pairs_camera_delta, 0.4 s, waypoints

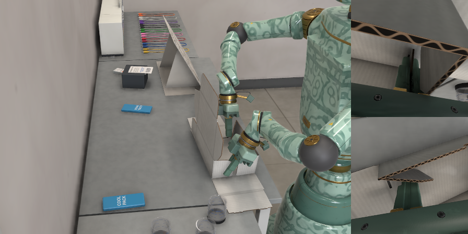R 204 63 1477, 5 98 22, 18 20 -96, 0. L 175 185 1311, -48 80 37, 21 51 -84, 2. Base. Camera 856, 1 -86 -51

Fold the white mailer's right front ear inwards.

R: position x=-9 y=+3 z=-11 rotation rx=-4.7 ry=-0.5 rz=+1.8 grip=+1 | L: position x=+1 y=+7 z=+4 rotation rx=+0.1 ry=-0.1 rz=+0.4 grip=-2 | base forward=+0 left=+0 turn_left=+0.0
